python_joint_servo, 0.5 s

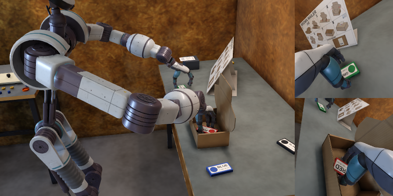R joints 88 34 -102 92 58 -35 18, 725 -9 38, 10 -6 -99, 59 81 1, 66, tips 22 14 153, 30 101 155, 5 101 154. L joints 48 72 -55 99 42 -47 53, 658 519 45, 0 -1 -100, -98 -22 0, 76, tips 21 -9 153, 30 -106 154, 6 -106 155. Torso joints 539. Base. Camera 487 -1345 946, -4 88 -47, 100 0 -7
right.servo_j([1.536, 0.593, -1.773, 1.610, 1.006, -0.617, 0.307])
right.gripper.move(0.066)
right.move_thumb(0.022, 0.014, 0.153)
right.move_index(0.030, 0.101, 0.155)
right.move_middle(0.005, 0.101, 0.154)
left.servo_j([0.837, 1.265, -0.967, 1.732, 0.736, -0.813, 0.922])
left.gripper.move(0.076)
left.move_thumb(0.021, -0.009, 0.153)
left.move_index(0.030, -0.106, 0.154)
left.move_middle(0.006, -0.106, 0.155)
torso.move(0.539)
base.move(0.000, 0.000, 0.000)

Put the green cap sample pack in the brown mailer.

right.servo_j([1.536, 0.592, -1.773, 1.610, 1.006, -0.619, 0.306])
right.gripper.move(0.067)
right.move_index(0.030, 0.102, 0.155)
left.servo_j([0.828, 1.256, -0.969, 1.721, 0.725, -0.803, 0.926])
left.gripper.move(0.077)
left.move_thumb(0.022, -0.009, 0.153)
left.move_middle(0.006, -0.107, 0.154)
